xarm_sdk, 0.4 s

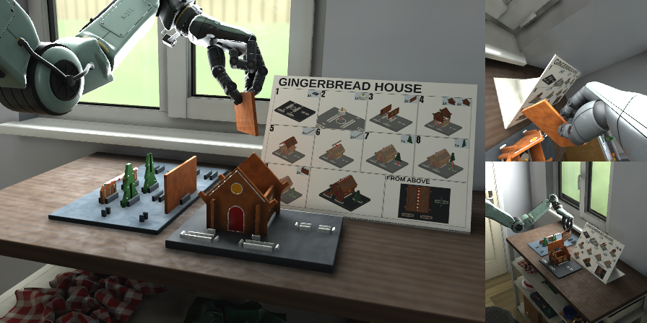R 681 -245 239, -31 -36 -88, 47 -86 18, 0, tips 19 45 148, 31 64 150, 8 66 150, -14 52 67. Base. Camera -195 -501 351, 93 27 -26, 28 -96 2
arm.set_servo_cartesian([681.4, -244.9, 238.9, 168.3, 26.2, 23.7])
arm.set_gripper_position(2)
arm.move_thumb(19.5, 45.3, 148.5)
arm.move_index(31.3, 63.8, 150.2)
arm.move_middle(8.0, 65.6, 149.5)
arm.move_ring(-13.5, 52.1, 67.4)
base.move(0.0, 0.0, 0.0)

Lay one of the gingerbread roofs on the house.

arm.set_servo_cartesian([673.4, -260.1, 236.3, 155.3, 21.0, 6.7])
arm.set_gripper_position(0)
arm.move_thumb(23.5, 66.3, 140.5)
arm.move_index(28.3, 52.3, 145.5)
arm.move_middle(7.1, 57.0, 145.3)
arm.move_ring(-13.5, 52.2, 67.4)
base.move(0.2, 0.0, 0.0)
